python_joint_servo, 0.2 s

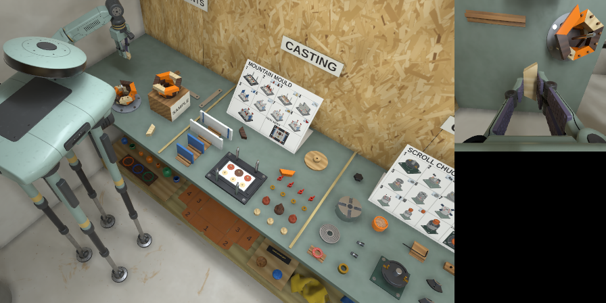R joints -75 111 64 101 63 109 62, 632 140 199, 1 1 -100, -99 13 -1, 22. Torso joints 605. Base. Camera -449 -913 1318, 55 22 -81, 44 -90 5
arm.servo_j([-1.309, 1.942, 1.110, 1.768, 1.101, 1.909, 1.077])
arm.gripper.move(0.022)
torso.move(0.605)
base.move(0.000, 0.000, 0.000)

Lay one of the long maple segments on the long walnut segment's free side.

arm.servo_j([-1.360, 1.932, 1.059, 1.832, 1.060, 1.929, 1.376])
arm.gripper.move(0.013)
